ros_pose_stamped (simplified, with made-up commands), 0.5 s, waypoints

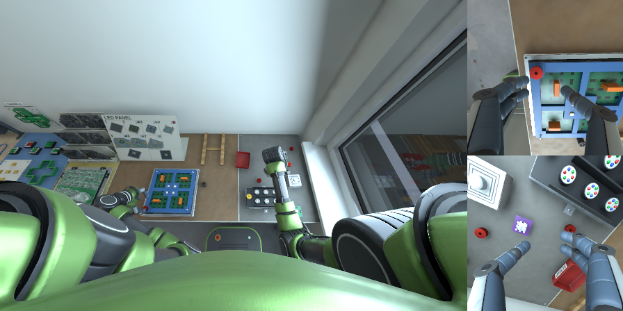R 462 -219 953, -2 4 -100, -53 85 4, 46, tips 0 -32 145, 12 31 147, -12 30 147. L 282 457 948, 0 0 -100, 99 -12 0, 49, tips 0 33 145, 12 -33 147, -12 -33 146. Base. Head 0 60. Camera 98 1 1756, 50 0 -87, 0 -100 0
right_pose: {position: {x: 0.4625, y: -0.2193, z: 0.9534}, orientation: {x: 0.277, y: -0.961, z: -0.021, w: 0.006}}
right_gripper: {position: 0.0459}
right_thumb: {thumb_x: 0.0000, thumb_y: -0.0322, thumb_z: 0.1451}
right_index: {index_x: 0.0115, index_y: 0.0311, index_z: 0.1468}
right_middle: {middle_x: -0.0115, middle_y: 0.0305, middle_z: 0.1466}
left_pose: {position: {x: 0.2823, y: 0.4572, z: 0.9483}, orientation: {x: -0.748, y: -0.664, z: 0.000, w: 0.002}}
left_gripper: {position: 0.0490}
left_thumb: {thumb_x: 0.0000, thumb_y: 0.0334, thumb_z: 0.1449}
left_index: {index_x: 0.0115, index_y: -0.0329, index_z: 0.1466}
left_middle: {middle_x: -0.0115, middle_y: -0.0326, middle_z: 0.1464}
base: {forward: 0.0000, left: 0.0000, turn_left: 0.000}
head: {pan: 0.000, tilt: 1.049}

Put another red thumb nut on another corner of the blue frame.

right_pose: {position: {x: 0.5425, y: -0.3443, z: 0.9334}, orientation: {x: 0.138, y: -0.990, z: -0.004, w: 0.002}}
right_gripper: {position: 0.0464}
right_thumb: {thumb_x: 0.0000, thumb_y: -0.0315, thumb_z: 0.1451}
right_index: {index_x: 0.0115, index_y: 0.0313, index_z: 0.1468}
right_middle: {middle_x: -0.0115, middle_y: 0.0301, middle_z: 0.1469}
left_pose: {position: {x: 0.3303, y: 0.4112, z: 0.9763}, orientation: {x: -0.809, y: -0.587, z: 0.001, w: -0.001}}
left_gripper: {position: 0.0495}
left_thumb: {thumb_x: 0.0000, thumb_y: 0.0342, thumb_z: 0.1448}
left_index: {index_x: 0.0115, index_y: -0.0334, index_z: 0.1464}
left_middle: {middle_x: -0.0115, middle_y: -0.0327, middle_z: 0.1464}
base: {forward: -0.0002, left: 0.0001, turn_left: -0.001}
head: {pan: -0.001, tilt: 1.049}
